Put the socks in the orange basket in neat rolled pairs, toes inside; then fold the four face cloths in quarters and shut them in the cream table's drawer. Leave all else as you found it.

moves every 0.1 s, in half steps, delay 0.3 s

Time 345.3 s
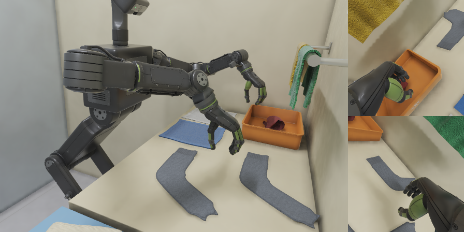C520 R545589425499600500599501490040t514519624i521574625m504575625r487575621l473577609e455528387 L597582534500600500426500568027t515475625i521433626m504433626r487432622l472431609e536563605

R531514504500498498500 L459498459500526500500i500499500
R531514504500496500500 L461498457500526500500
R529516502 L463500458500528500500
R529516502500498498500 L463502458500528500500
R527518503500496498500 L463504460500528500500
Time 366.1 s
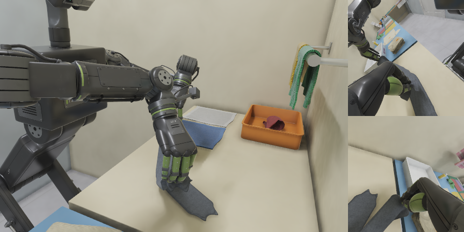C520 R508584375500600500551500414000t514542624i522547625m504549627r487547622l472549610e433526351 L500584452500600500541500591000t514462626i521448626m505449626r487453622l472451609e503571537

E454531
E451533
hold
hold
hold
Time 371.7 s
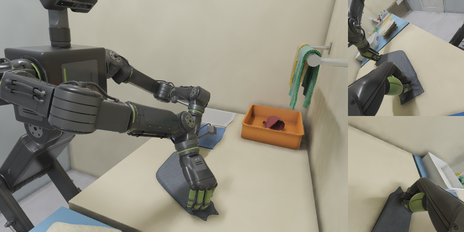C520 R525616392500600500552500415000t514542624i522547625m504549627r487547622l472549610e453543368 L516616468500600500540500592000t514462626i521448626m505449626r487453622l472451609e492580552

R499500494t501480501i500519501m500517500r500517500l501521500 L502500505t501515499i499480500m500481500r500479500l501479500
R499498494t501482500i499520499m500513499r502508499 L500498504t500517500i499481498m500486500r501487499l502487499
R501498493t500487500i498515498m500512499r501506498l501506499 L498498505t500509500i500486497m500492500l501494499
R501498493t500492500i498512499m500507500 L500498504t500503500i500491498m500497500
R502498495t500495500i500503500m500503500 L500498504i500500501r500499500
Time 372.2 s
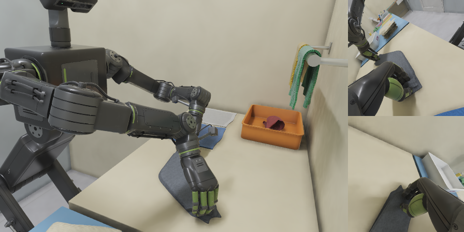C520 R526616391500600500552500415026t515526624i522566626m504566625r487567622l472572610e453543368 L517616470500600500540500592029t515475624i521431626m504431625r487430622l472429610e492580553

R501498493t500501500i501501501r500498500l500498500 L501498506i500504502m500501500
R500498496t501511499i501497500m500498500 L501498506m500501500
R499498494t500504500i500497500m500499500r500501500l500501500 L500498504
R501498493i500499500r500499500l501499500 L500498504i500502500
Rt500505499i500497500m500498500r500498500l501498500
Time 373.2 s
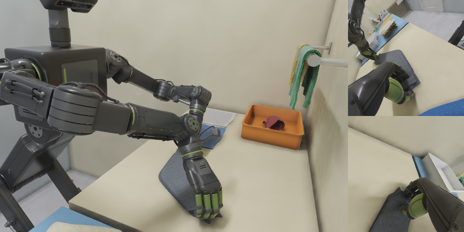C520 R527616388500600500552500415019t516534622i521568624m504568624r488568621l473570609e453544367 L518616472500600500540500592034t515478624i521429626m504429625r487428621l472427609e491579554

Rt500495500
Rt500497500 Li500499500
Rt500497500
hold
hold
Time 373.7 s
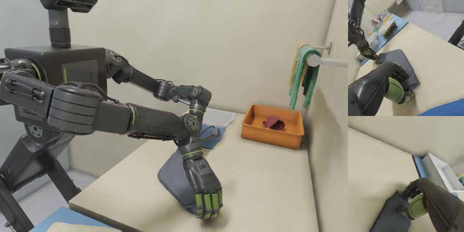C520 R527616388500600500552500415035t515522624i521571625m504571626r488572621l473573609e453543367 L518616472500600500540500592034t515478624i522429625m504429625r487428621l472427609e491579554

hold
R497490499t501500500 L498490501t500495500i500503501m500505500r500505500l500505500
R497480499 L499480503
R497462499t500501500 L500464504t500496500i500504500
R496450500500498500500 L498452501500498500500t500496499r500505500l501505500
R489448494500488500500 L498446486500486500500t499500500r500501500l501501500
R479452487500478500500 L498448466500474500500t500495499i499503500m500501500r500504500l500504500
R459456472500472500500 L500452439500470500500t501491498i499506499m500503499r500503500l500503500
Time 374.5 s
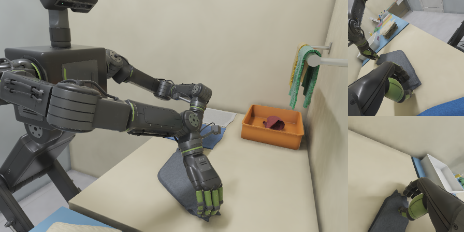C520 R527611388500600500552500415035t515521624i521571625m504571626r488572621l473573609e452540366 L519611473500600500540500592025t515473624i521433625m504434625r487433621l472431609e492577555

R442458462500468500500 L500456419500468500500t500501500i499500500m500499500r500498500l500497500
R426462451500466500500 L499462402500466500500i500498500m500499500r500496500
R417466449500466500500 L502470399500466500500
R413472451501466502500 L503482403499466498500
R416480454501466502500 L502490410499468498500
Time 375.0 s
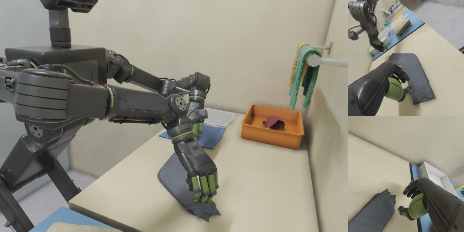C520 R518599382500600500571500429034t515522624i521571625m504571626r488572621l473573609e436532352 L519599459500600500516500599019t515469623i520436625m504434625r487436621l473433609e499576544

R427486462500468500500 L503496416500468500500
R438492473500468500500 L503498418500468500500
R448496481501466502500 L506502419499468498500
R454498485501466502500 L508504418497468499500
R459498487500466500500 L508506418497470499500
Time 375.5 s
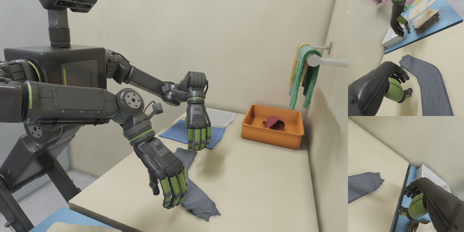C520 R497593370501600499589499454034t515522624i521571625m504571626r488572621l473573609e408532338 L520595434500600501486499599023t515472624i521434625m504434625r487433622l473431609e504577523

R462496488500466500500 L505506417500470500500
R465496494500468500500 L505510417500470500500
R468498497500468500500 L507514421499470498500
R473498499500472500500 L507516431499474498500
R481498502500478500500 L506516445499478498500
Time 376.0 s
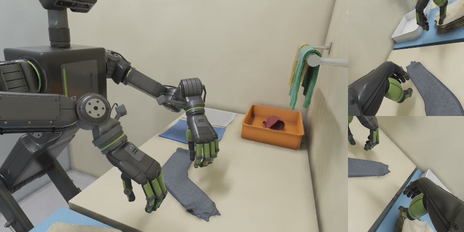C520 R487593366500600500598500481034t515522624i521571625m504571626r488572621l473573609e394534335 L522597413500600500461499592023t515472624i521434625m504434625r487433622l473431609e504576505

R488498503500484500500 L506512463497486499500
R493498503500490500500e496494502 L502506480498492501500
L499502494500496500500
L500498500
hold
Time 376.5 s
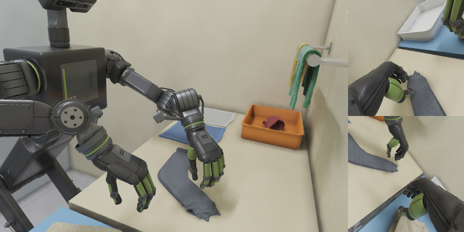C520 R480593365500600500600500504034t515522624i521571625m504571626r488572621l473573609e385536335 L524601395500600500442500582023t515472624i521434625m504434625r487433622l473431609e500575488

hold
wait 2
R500498504 L500498504
L501498506
hold
hold
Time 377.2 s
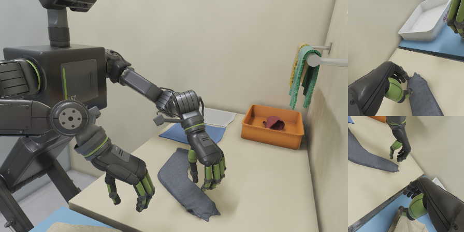C520 R480593365500600500600500506034t515522624i521571625m504571626r488572621l473573609e385535335 L524602394500600500441500581023t515472624i521434625m504434625r487433622l473431609e500575487

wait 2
L499500503e503492501
R499498503e504488500 Le499488503
Re506480499 Le496486502
Re506476499 Le495484502
R499500503e508474499 Le493482503
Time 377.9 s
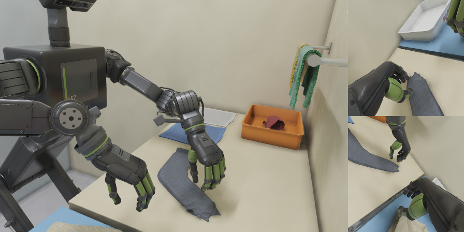C520 R480593365500600500600500506034t515522624i521571625m504571626r488572621l473573609e385534335 L525602395500600500441500581023t515472624i521434625m504434625r487433622l473431609e500573488

Re508470499 Le490478502
Re508470499 Le490478502
R499498503e508474499 L499498503e492478501
Re508478499 Le494480501
Re508480499 Le494484501
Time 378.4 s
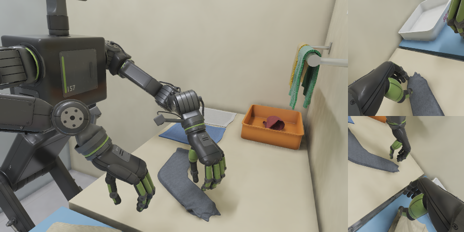C520 R480593365500600500600500506034t515522624i521571625m504571626r488572621l473573609e387527335 L524602395500600500441500581023t515472624i521434625m504434625r487433622l473431609e498568489

L499498503
R499496503e504492500 Le497492499
hold
hold
L499498503
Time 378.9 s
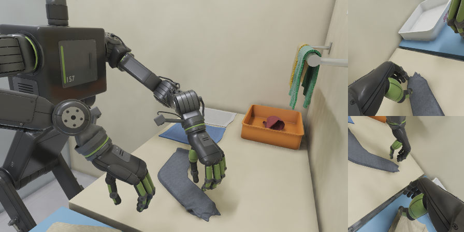C520 R480594365500600500600500506034t515522624i521571625m504571626r488572621l473573609e388523335 L524602395500600501441500581023t515472624i521434625m504434625r487433622l473431609e497565489

hold
hold
L499504498t500498500r500501500l500502500
L502514495500502500500t501492499i500503500m500501500
L504522489500504500500t500497500i500501500r500501500
L505526487500506500500t501493498i500504499m500503499
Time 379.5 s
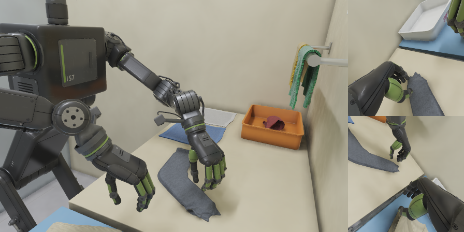C520 R480593365500600500600500506034t515522624i521571625m504571626r488572621l473573609e388522335 L525602394500600500441500581023t515472624i521434625m504434625r487433622l472431609e497564489

L504528485501506502500t500504501i500499501m500500501
L505528487501506502500i500499501m500500501
L504524489
L501518493498504501500
L501508497
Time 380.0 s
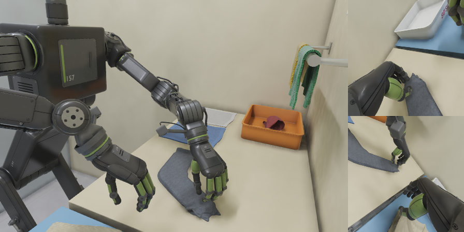C520 R480593365500600500600500506034t515522624i521571625m504571626r488572621l473573609e388522335 L526609391499600501444498583017t516468624i521436625m504435625r487434621l472433609e495565485

L500500500
hold
hold
L499502503
L499508503502500499500
L499512503
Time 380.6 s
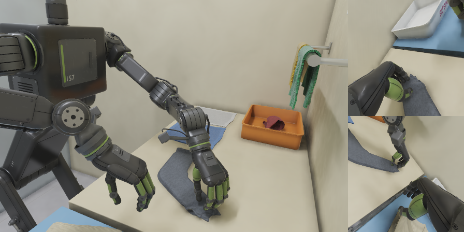C520 R480593365500600500600500506034t515522624i521571625m504571626r488572621l473573609e388522335 L527613389499600501446499584021t515471624i521435626m504435626r487434621l472433609e494565483

L498510501
L499510503501500502500
L499508503
L499504503
hold
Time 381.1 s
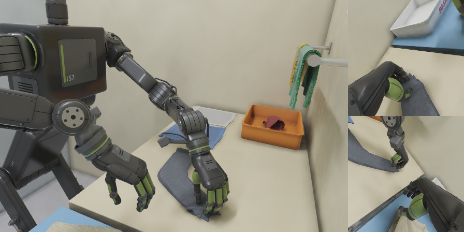C520 R480593365500600500600500506034t515522624i521571625m504571626r488572621l473573609e388522335 L527616389499600502447498585021t515471624i521435626m504435626r487434621l472433609e493566482

Lm500499500
hold
Lt500494500i500506500m500505500r500505500l500505500
L496500506
L494500511i500507499m500505500r500505500l500505500
L494500511499500498500t500495499i500507499m500505500r500505500l500506500
L496500511t500495500i500506500m500505500r500505500l500506500
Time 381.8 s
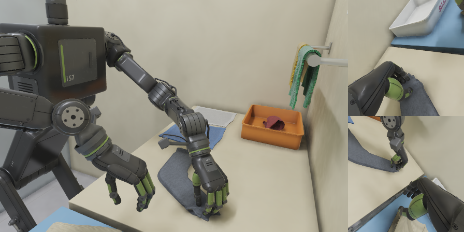C520 R480593365500600500600500506034t515522624i521571625m504571626r488572621l473573609e388522335 L527617389498600502447497584013t515468625i521440626m504439625r487438622l472437609e492566482

L496500511i500505500m500505500r500505500l500506500
Lt500496500i500506500m500505500r500505500l500506500
L498500505t500495500i500506499m500505500r500505500l500506500
L498500505t500494500i500507499m500505500r500505500l501505500
Lt500493499i500506498m500506499r500506500
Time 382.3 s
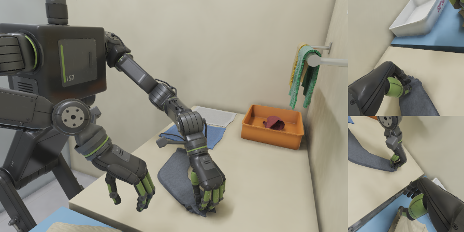C520 R480593365500600500600500506034t515522624i521571625m504571626r488572621l473573609e388522335 L526617391499600502447498585001t515463625i521447626m504446625r487446622l472446610e493567484

Lt500492497m500502499
Lt501485495i499509497m501503498
Lt501479492i498512495m501505497
Lt502478492i498513495
hold
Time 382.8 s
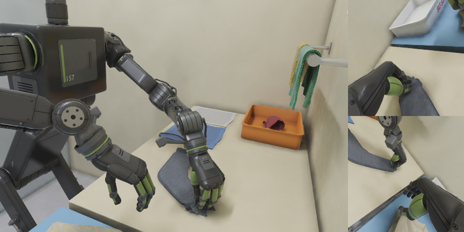C520 R480593365500600500600500506034t515522624i521571625m504571626r488572621l473573609e388522335 L525616391499600502447498585000t515462625i522448626m504450625r487453622l473451610e493567484

L500496504495498498500t502478492
L499492507491498495500
L499486507485498491500
L497478508479498487500
L496476511477498486500
L496478511476498484500
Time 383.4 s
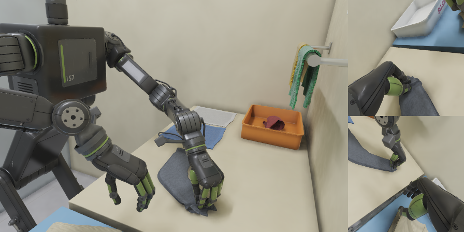C520 R480593365500600500600500506034t515522624i521571625m504571626r488572621l473573609e388522335 L525615391502600496446505584000t515461625i521448626m504450625r487453622l473451610e493570488

L494480511478498484500
L492480512478498485500
L491482515478498485500
L490484517478498485500
L492486517482498488500
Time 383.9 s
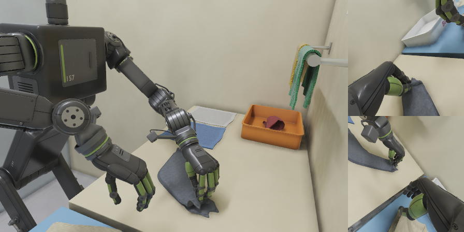C520 R480593365500600500600500506034t515522624i521571625m504571626r488572621l473573609e388522335 L525610393515596478447527580000t515461625i521448626m504450625r487453622l473451610e492576497

L495490513488498492500e494512520
L496494506e500502509
hold
hold
hold
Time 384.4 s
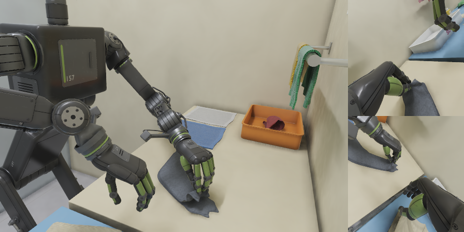C520 R480593365500600500600500506034t515522624i521571625m504571626r488572621l473573609e388522335 L523607395525590464449544574000t515461625i521447626m504450625r487453622l473451610e487582506

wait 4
L499498503
L496498506497500497500
L494498511491500495500
L490500517485498491500
L485500522482496488500
L483502525481494486500
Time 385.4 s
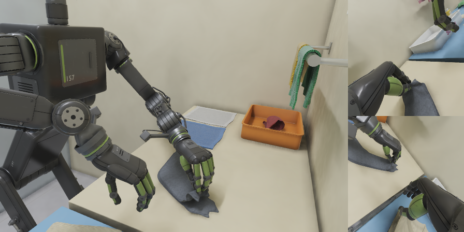C520 R480593365500600500600500506034t515522624i521571625m504571626r488572621l473573609e388522335 L523607395525589463449545574000t515461625i521447626m504450625r487453622l473451610e487583507

L483502525481494486500
L483508525484496488500
L484510524484498489500
L485514522486498489500
L486520519487496490500
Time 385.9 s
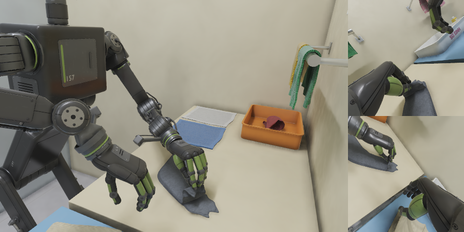C520 R480593365500600500600500506034t515522624i521571625m504571626r488572621l473573609e388522335 L519607400536580451453560564000t515461625i521447626m504450626r487453622l473451610e476592514

L489522516
L494522511
L498516505
L500512504
hold
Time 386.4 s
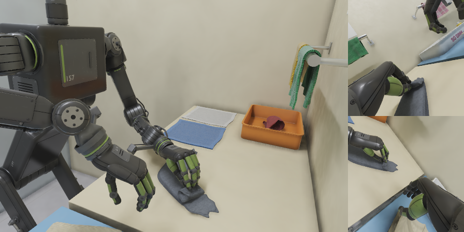C520 R480593365500600500600500506034t515522624i521571625m504571626r488572621l473573609e388522335 L516612405543571444457571556000t515460625i521447626m504450626r487453622l473451610e460600518

hold
hold
L502492499t502482493i499512496m500503498r500498500l499499500
L503488497t501493496i500502498m500496499r500492500l499495500
L503488497t500507499i500490501m500488500r499485500l498486501
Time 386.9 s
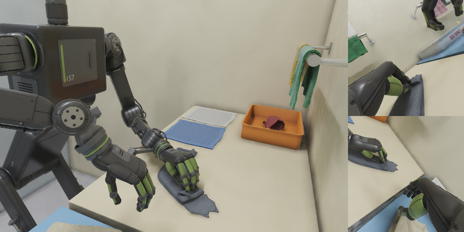C520 R480593365500600500600500506034t515522624i521571625m504571626r488572621l473573609e388522335 L516615405543571444457571556000t515460625i521447626m504450626r487453622l473451610e458600517

L501492497t500511499i500487500m500487500r500483501l499484500
L502494499t501512500i500487498m500490500r500489500l501490500
L502494499t500507500i500492498l501494499
Lt500502500i500496499l501497499
L499496503
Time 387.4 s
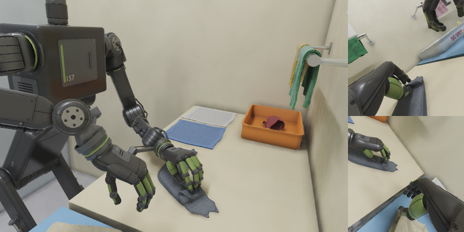C520 R480593365500600500600500506034t515522624i521571625m504571626r488572621l473573609e388522335 L517613404543571444457571556018t515470624i521438626m504436625r487435622l471435610e460600516

L496496506
L492496512503500501500
L488494518505500502500
L486490519507502506500
L490482511515502513500
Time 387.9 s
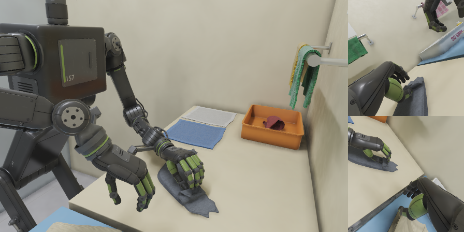C520 R480593365500600500600500506034t515522624i521571625m504571626r488572621l473573609e388522335 L516612404543571444457571556023t515472624i521434625m504434625r487434622l472432609e461600517

L496472502523502518500e584458503
L499468498527502521500e589450489
L500470500529504520500
L499478498526504519500
L502486495525504517500
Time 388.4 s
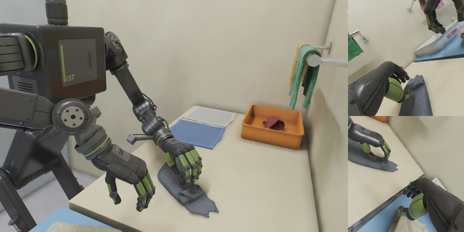C520 R480593365500600500600500506034t515522624i521571625m504571626r488572621l473573609e388522335 L514608407533584456449555566023t515472624i521434625m504434625r487434622l472432609e476592520

L506492489522504516500
L512494484522504515500
L517496475522506515500
L523496468519506514500
L527496462519504514500
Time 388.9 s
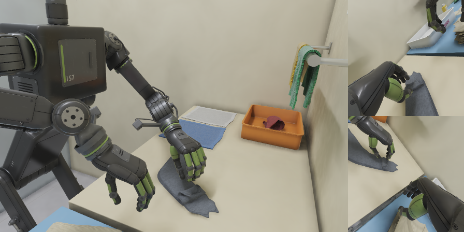C520 R480593365500600500600500506034t515522624i521571625m504571626r488572621l473573609e388522335 L516605405517595476445530578023t515472624i521434625m504434625r487434622l472432609e488582511

L527498458521504513500
L527496458518504512500
L525496463516502511500
L519496474510502509500
L511496486506502504500
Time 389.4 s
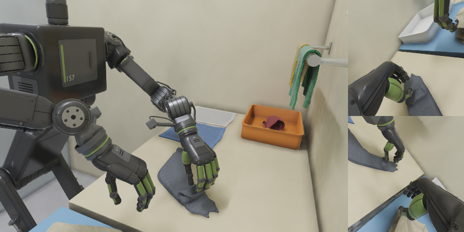C520 R480593365500600500600500506034t515522624i521571625m504571626r488572621l473573609e388522335 L523606395504600494446507584023t515472624i521434625m504434625r487434622l472432609e494571493

hold
L500496500
hold
hold
L503512501
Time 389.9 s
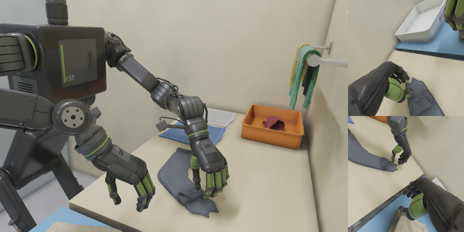C520 R480593365500600500600500506034t515522624i521571625m504571626r488572621l473573609e388522335 L526605391500600500447500585023t515472624i521434625m504434625r487434622l472432609e495566486

L504528500500498500500
L504534500
L504530500500498500500
L503518503
hold
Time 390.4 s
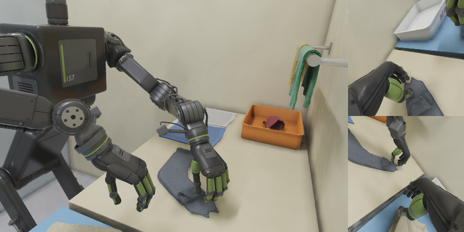C520 R480593365500600500600500506034t515522624i521571625m504571626r488572621l473573609e388522335 L526610390500600500446500584023t515472624i521434625m504434625r487434622l472432609e493567485

L501498502
hold
hold
L499502503
L499506503
